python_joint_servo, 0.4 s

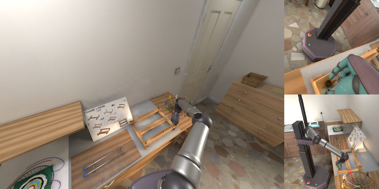R joints 48 85 51 43 134 -94 19, 541 -306 84, 15 -10 -98, -82 55 -18, 12, tips 16 28 124, 15 66 125, 6 44 74, -10 40 66, -22 39 59. Torso joints 849. Base. Camera 29 135 889, 78 -15 -60, -19 -98 0
arm.servo_j([0.839, 1.478, 0.882, 0.753, 2.331, -1.636, 0.332])
arm.gripper.move(0.012)
arm.move_thumb(0.016, 0.028, 0.124)
arm.move_index(0.015, 0.066, 0.125)
arm.move_middle(0.006, 0.044, 0.074)
arm.move_ring(-0.010, 0.040, 0.066)
arm.move_little(-0.022, 0.039, 0.059)
torso.move(0.849)
base.move(0.000, 0.000, 0.000)

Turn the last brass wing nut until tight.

arm.servo_j([0.844, 1.326, 0.844, 1.083, 1.960, -1.508, -0.466])
arm.move_thumb(0.016, 0.027, 0.124)
arm.move_index(0.015, 0.066, 0.126)
arm.move_middle(0.006, 0.044, 0.073)
arm.move_ring(-0.010, 0.040, 0.065)
arm.move_little(-0.021, 0.040, 0.058)
